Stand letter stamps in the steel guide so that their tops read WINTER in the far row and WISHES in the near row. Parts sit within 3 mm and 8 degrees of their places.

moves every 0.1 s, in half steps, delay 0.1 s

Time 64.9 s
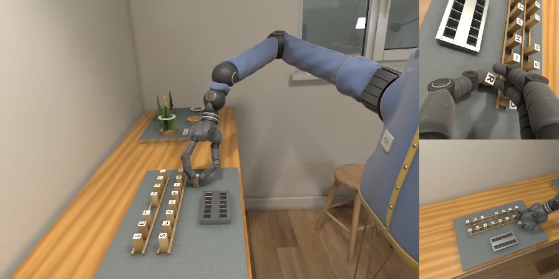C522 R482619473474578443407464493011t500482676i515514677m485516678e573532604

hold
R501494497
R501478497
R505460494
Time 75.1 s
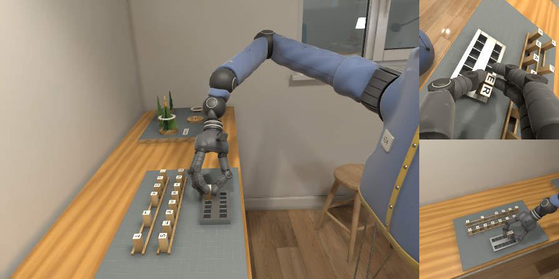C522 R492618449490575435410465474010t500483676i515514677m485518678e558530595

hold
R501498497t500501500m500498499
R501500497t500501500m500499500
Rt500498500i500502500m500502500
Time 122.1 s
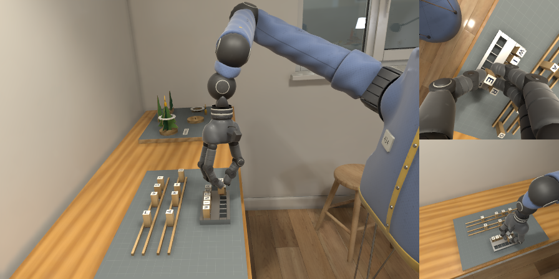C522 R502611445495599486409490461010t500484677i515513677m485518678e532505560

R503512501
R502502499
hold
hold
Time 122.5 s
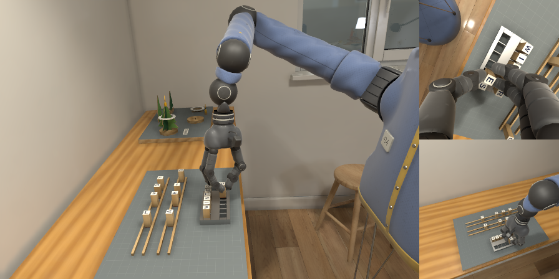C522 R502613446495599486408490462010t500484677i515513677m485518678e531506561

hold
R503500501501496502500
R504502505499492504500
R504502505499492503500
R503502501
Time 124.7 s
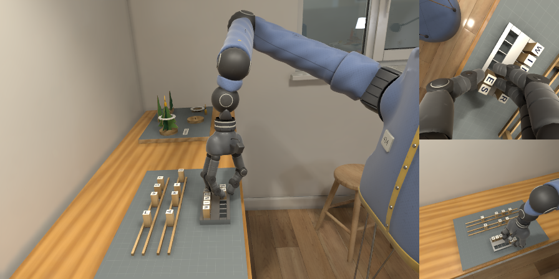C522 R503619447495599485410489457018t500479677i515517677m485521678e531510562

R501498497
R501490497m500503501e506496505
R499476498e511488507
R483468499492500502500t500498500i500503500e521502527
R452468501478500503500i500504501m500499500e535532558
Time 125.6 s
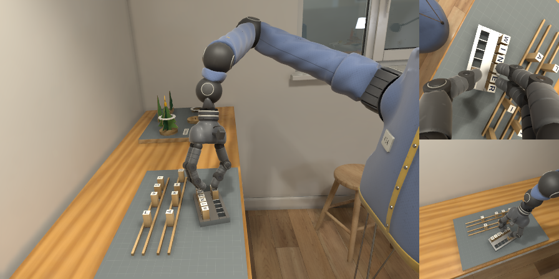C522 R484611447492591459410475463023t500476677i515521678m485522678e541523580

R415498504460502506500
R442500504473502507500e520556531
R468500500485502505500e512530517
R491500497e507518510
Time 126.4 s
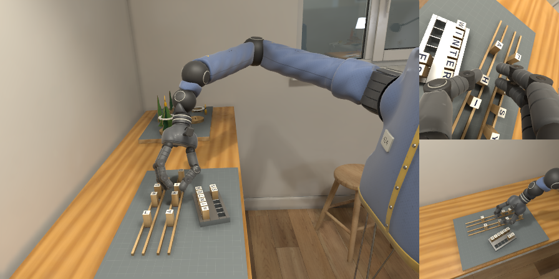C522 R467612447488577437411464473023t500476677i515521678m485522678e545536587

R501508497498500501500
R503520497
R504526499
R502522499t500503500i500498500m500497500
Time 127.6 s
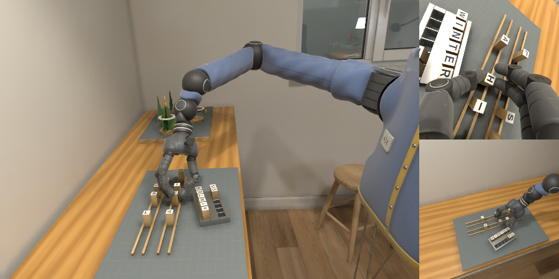C522 R467619447488576437411463473014t500481676i515517678m485518678e544540587

Rt500499500i500499500m500499500
Rt500502499i500499499m500498499
Ri500499499
Rt500504499i500498499m500497499
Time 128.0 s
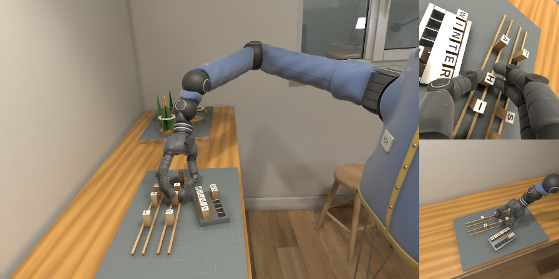C522 R467619447488576437411463473013t500481676i515516678m485517678e544540587

hold
hold
R502480499
R506458498
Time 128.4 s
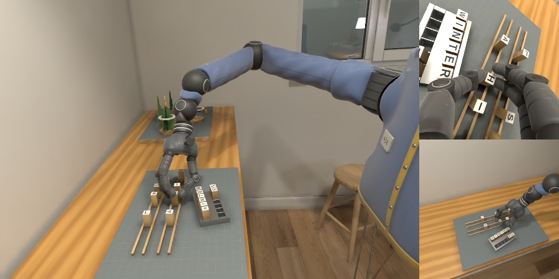C522 R467618447488576437411463473011t500483676i515514677m485517678e545539588

R529442493500496500500e518472509
R557436488501488502500
R589450484501480502500
R609474480502476499500e527490519
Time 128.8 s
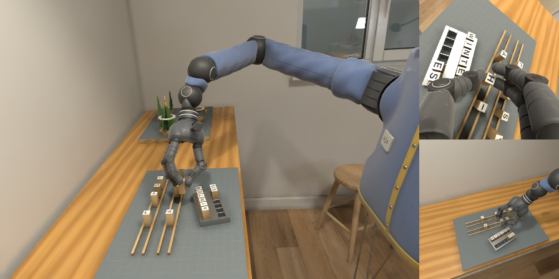C522 R475607446490576436413462468011t500483676i515514677m485517678e548534589

R605500481502476499500e521496514
R587518483500478500500
R553534487499486498500
R523538495
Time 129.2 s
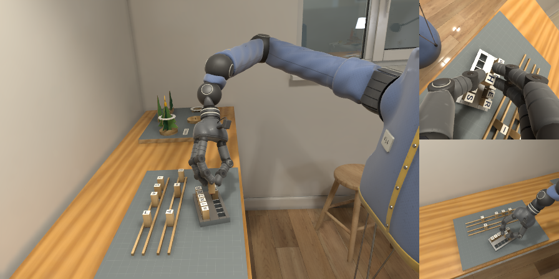C522 R497609443501577436420462454011t500483676i515514677m485517678e552535592

R506526498
R503510497
R501500497
hold
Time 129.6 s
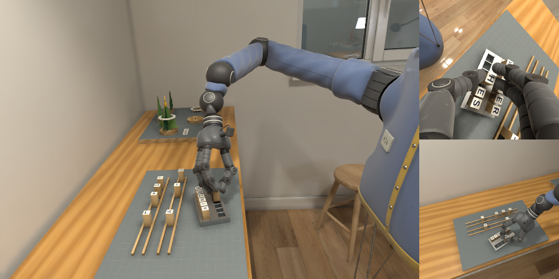C522 R497613443502577436420463454011t500483676i515514677m485517678e551537592

hold
R501502504500498500500
R502504506498496501500
R501506504498496501500
R503510501
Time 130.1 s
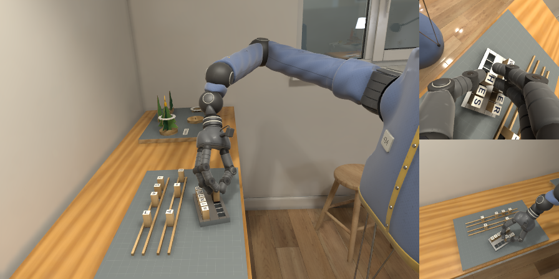C522 R497614444503576435420462453011t500483676i515514677m485517678e552538593

R502514499
R501516497
R501512497
R501508497e503498503
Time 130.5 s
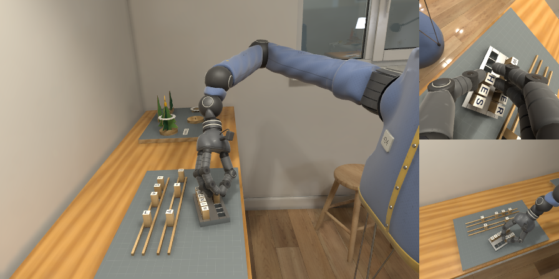C522 R498618444503576435421462452011t500483676i515514677m485517678e551540593

Re503498501
R501500497
hold
R502498499
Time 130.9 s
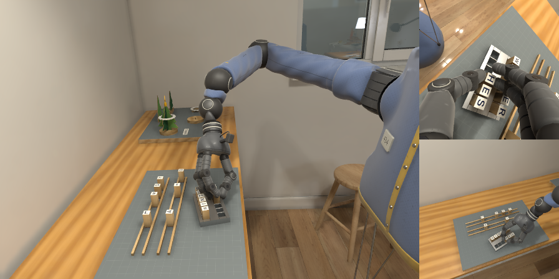C522 R497619444503576435421462452011t500483676i515514677m485517678e551539593

hold
hold
hold
Rt500501500m500498499
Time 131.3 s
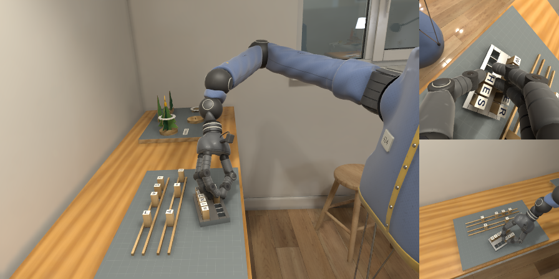C522 R498619444503576435421462452011t500483676i515514677m485517678e552539593

R503498497t500501500m500499500
Rt500499500i500502500m500501500
Rt500497500i500503500m500503500
R502498499i500504500m500503500
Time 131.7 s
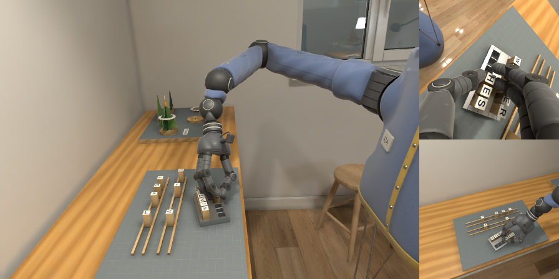C522 R498619444503576435421462452012t500482677i515515677m485518678e551540593

hold
Rt500499500i500503501
Rt500499500
R501488497
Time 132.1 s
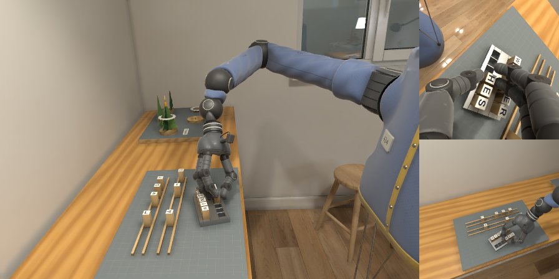C522 R498619444503576435421462452018t500479677i515519677m485520678e552540593

R501470497
R494454502500502500500t500498500i500502500m500502500
R481450506500504500500
R453458517500508500500i500502500e506482498
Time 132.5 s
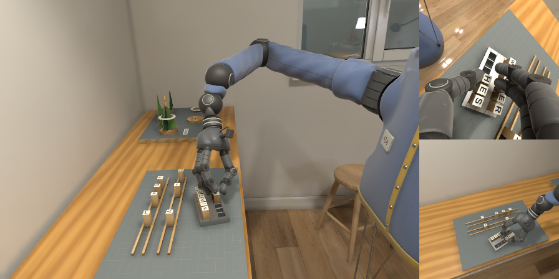C522 R496612445502576435420462453020t500478677i515520678m485521678e553537593

R417472529499512498500t500499500e496488493
R390486537499516498500i500501500e490498495
R381494542500520500500e484506488
R386502543500520500500e481508487
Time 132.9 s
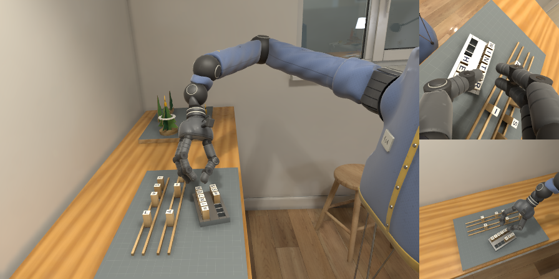C522 R477607451497576435415463461023t500477677i515521678m485522679e550535591

R389508540500518500500e480508490
R410514533501516502500e482510489
R443522520501512502500e487514494
R473518508
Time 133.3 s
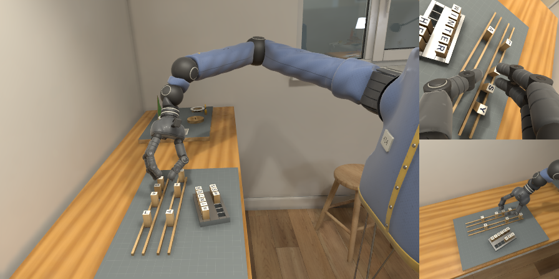C522 R455610460490575435411464472023t500477677i515522678m485522679e546536588

R490506501
R499500498501502502500
R503498497
hold
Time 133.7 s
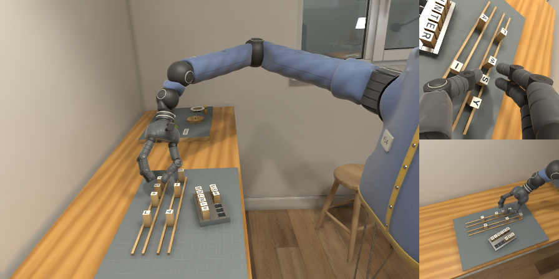C522 R452612460488575435411463474023t500477677i515522678m485522679e546537588

R501504497
R503514497
R503522495501500502500
R501524497
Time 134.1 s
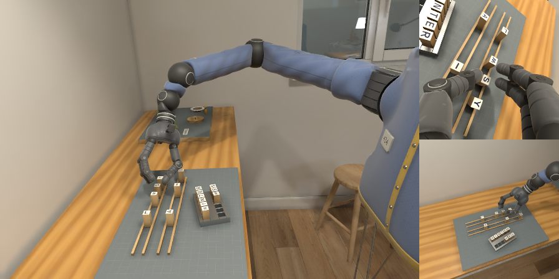C522 R452615460488575435411463474023t500477677i515522678m485522679e546539588

R501520497t500501500i500499500m500498500
R501512497t500504499i500497499m500496499
R501506497t500501500i500499500m500498500
Rt500503499i500497499m500497499
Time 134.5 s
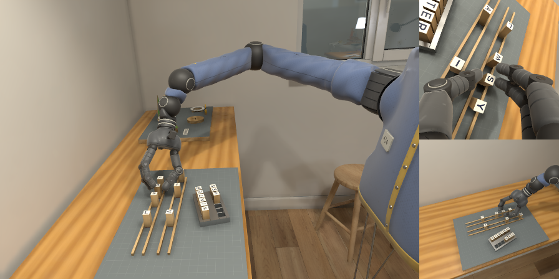C522 R452619460487575435411462474019t500479676i515520678m485520678e545541588

Rt500501500i500500501m500499500
Rt500502499i500499499m500497499
Rt500503500i500496500m500495500
Rt500503501
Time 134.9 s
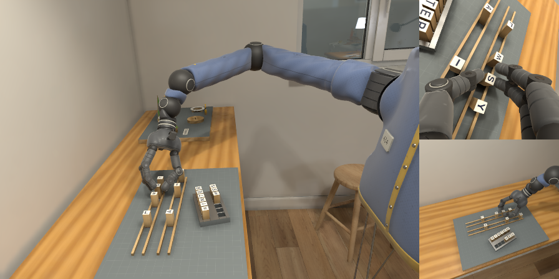C522 R452619460487575436411462474016t500480676i515519677m485518678e545541588

Ri500497501
Rt500499501i500500501m500499500
Rt500502499i500500499m500497499
hold
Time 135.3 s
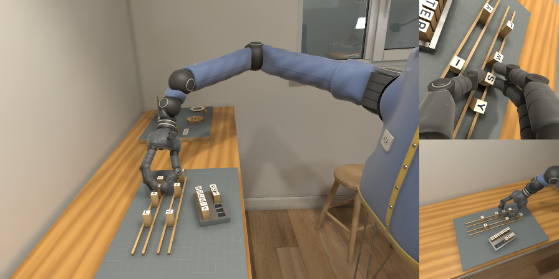C522 R452619460487575436411462474013t500481677i515516678m485517679e545541588

Rt500505498i500498499m500495498
Ri500498500m500495499
hold
Rt500503499
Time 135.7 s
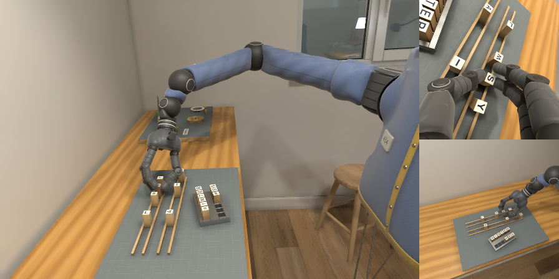C522 R452619460487575436411462474011t500482676i515515677m485516678e545541588

R504494499
R504480499m500495498
R505462496
R519438488502498499500e506472498
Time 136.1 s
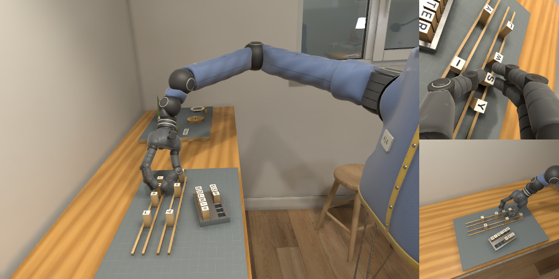C522 R452616460487575435411462474010t500482676i515514677m485516679e546539589

R541424478502494499500e513462502
R570432463500490500500e519470508
R594456453500486500500e518486509
R607478447500484500500e516496510
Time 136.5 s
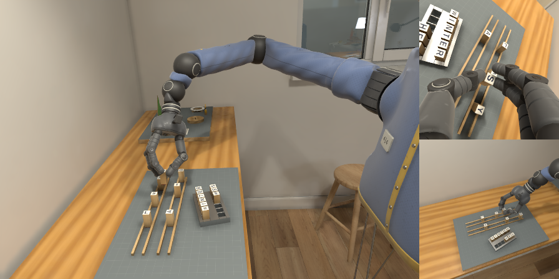C522 R464603454490576435413462469010t500482676i515514677m485516678e549533590

R608490445500484500500e511502509
R608500445500484500500e506506505
R605508448499482498500e504504505
R589528455499486498500
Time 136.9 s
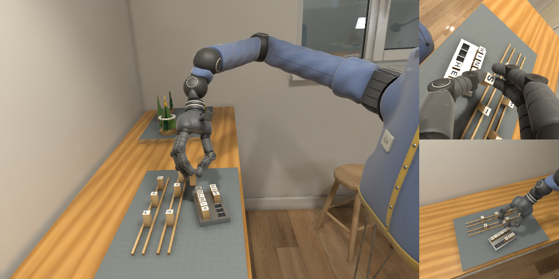C522 R487601443497576435417461459010t500482676i515514677m485516678e551532591

R565546467499490498500
R534548483
R511538494500496500500
R503524497
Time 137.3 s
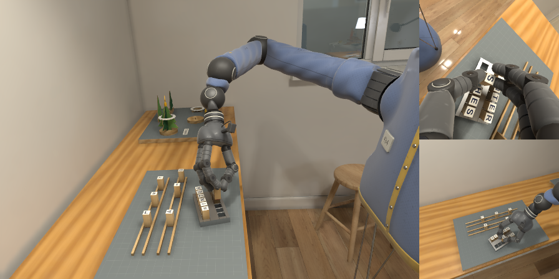C522 R499611438501576435420462454010t500482676i515514677m485516678e549537590

R501510497
hold
hold
R502500499499500498500
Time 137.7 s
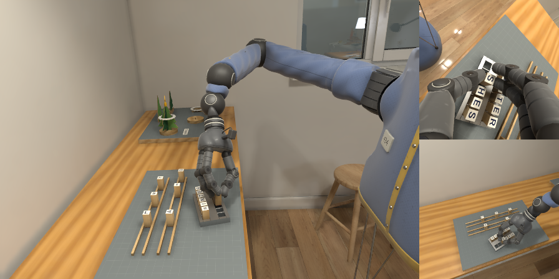C522 R499613438502576435420462454010t500482676i515514677m485516678e548538590

R501504502499500496500
R501508502
R500510500e503504503
R499512498e501504502
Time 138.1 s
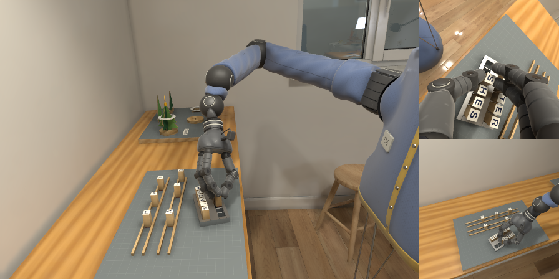C522 R499615438503575434419463454010t500482676i515514677m485516678e548539590

R501514497e501508502
R501514497
R501510497
hold
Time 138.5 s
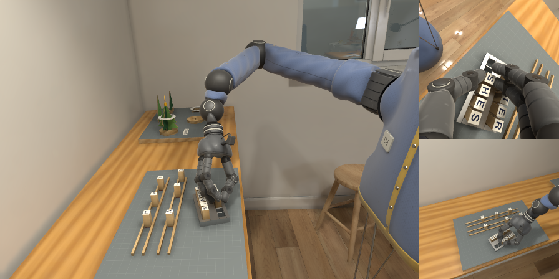C522 R498618438503575434419463454010t500482676i515514677m485516678e548540590

hold
hold
hold
R504498499t500502499m500498499
Rt500499500m500499500
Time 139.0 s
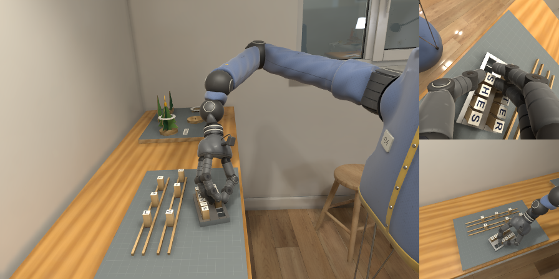C522 R498618438503575434419463454010t500482676i515514677m485516678e548540590

Rt500498500i500502500m500501500
Rt500497500i500503500m500503500
Rt500497500i500504500m500504500
Rm500503500
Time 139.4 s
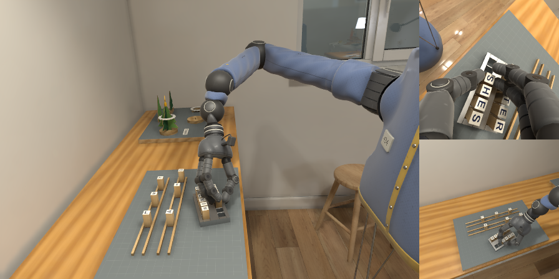C522 R499619438503575434419463454015t500480676i515516677m485518679e548540590

Rt500499500i500502500m500503500
hold
R501490497
R501476497
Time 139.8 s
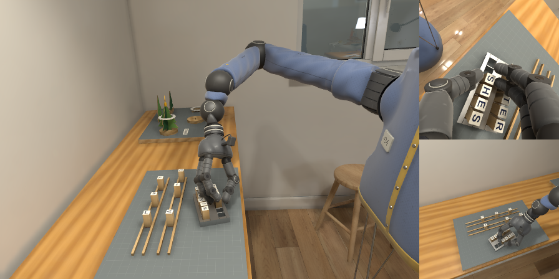C522 R499618438503575434419463454019t500478676i515518677m485521679e548540590

R498460501500494500500t500498500i500503501m500501500
R490448507504484501500
R472452517512466505500i500503501e476442470
R452470528519444508500e446422435
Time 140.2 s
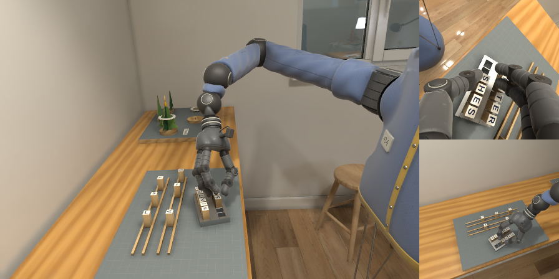C522 R497610440508577436424463446022t500477676i515520678m485522679e546532587

R441484533523432512500e429414407
R440492536521430514500i500501500e431406396
R443494537520430517500e440400389
R444496537519430519500e449402386
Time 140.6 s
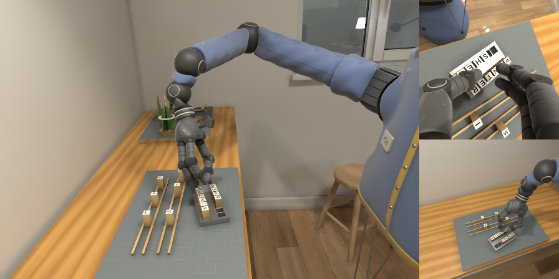C522 R484607448527586456463467413023t500476677i515522678m485522679e533513567

R444498537517430522500e460408387
R444504537514430523500e469418396
R446508536512434524500e478434412
R460514527508450518500e486462442
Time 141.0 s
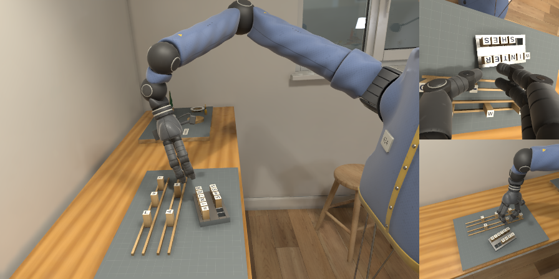C522 R472608457529593479516474405023t500476677i515522678m485522679e527496546

R478516517504470511500e490486468
R490510509502486506500
hold
R503500497
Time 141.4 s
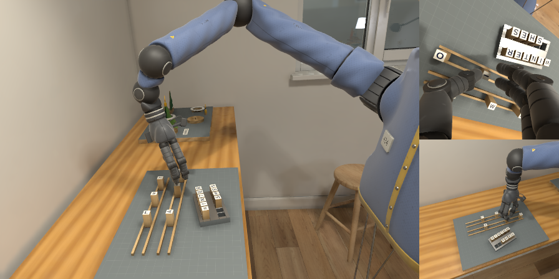C522 R467611461526596486536477410023t500476676i515522678m485522679e526494542

R503498497503500501500
R499496496
R487480492
R474466483
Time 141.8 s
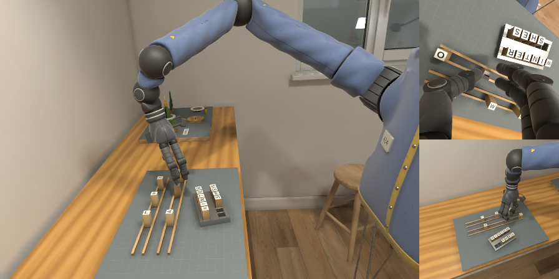C522 R467611460526596487536478409023t500476677i515522678m485522679e526493541

R454458475
R443460472
R450470474
R464482480
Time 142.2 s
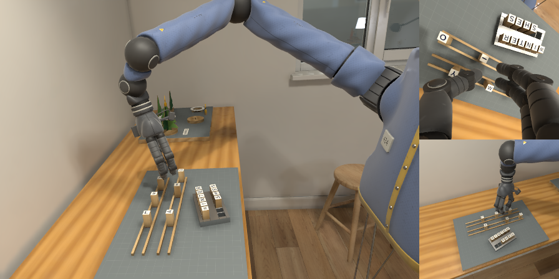C522 R456603456526596487536478409023t500476677i515522678m485522679e522490529

R482490489
hold
hold
hold
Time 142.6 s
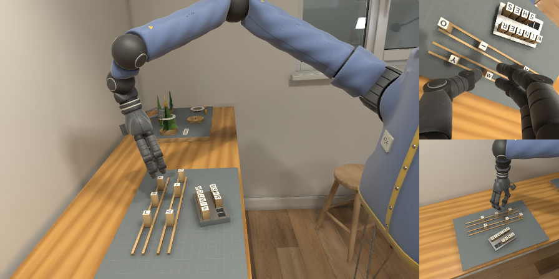C522 R452601454526596487536478409023t500476676i515522678m485522679e521489527

R523498507e510496518
R548500518
R565512527
R570530528502498499500
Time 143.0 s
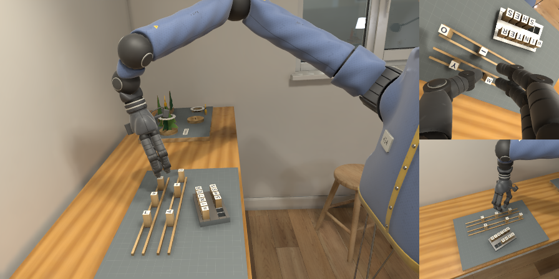C522 R459602457525596488537479409023t500476676i515522678m485522679e525489535

R548546518502498499500
R521548506
R506530498e493516504
hold
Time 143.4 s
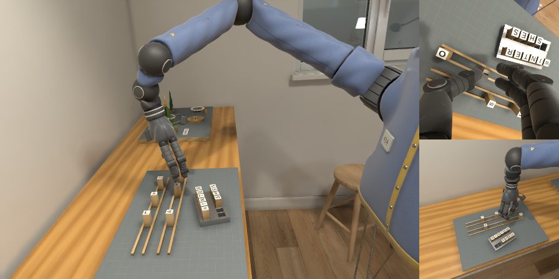C522 R467612460526596488537479410023t500476677i515522678m485522679e525493541

hold
hold
R503510501500496500500
R501522502497492499500
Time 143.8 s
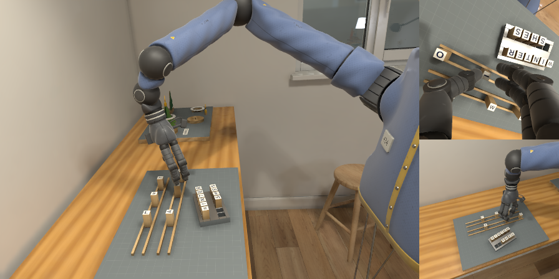C522 R467612461526596488538479410023t500476676i515522678m485522679e525493541

R500526500
R501522497500498500500t500503500i500497500m500497499
R503514497t500503499i500498499
R503508497t500503500i500497500
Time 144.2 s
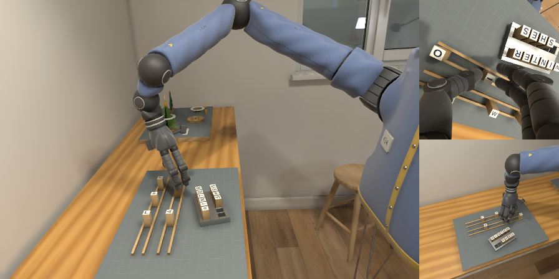C522 R467618461527596489541478411021t500478676i515521678m485521678e524496541

R502504499t500502499m500498499
Rt500501500m500499500
Rt500502500i500499500m500498500
Ri500497500
